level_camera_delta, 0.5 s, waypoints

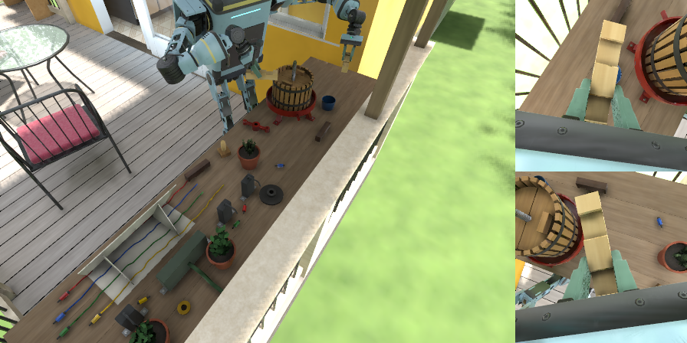R 9 786 1228, 50 86 -4, -7 -1 -100, 30. L 496 874 1503, -14 86 -49, -96 0 27, 30. Base. Camera 1168, 0 78 63, 100 0 0

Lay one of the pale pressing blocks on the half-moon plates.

R584496629500432500470 L500500500500500500470
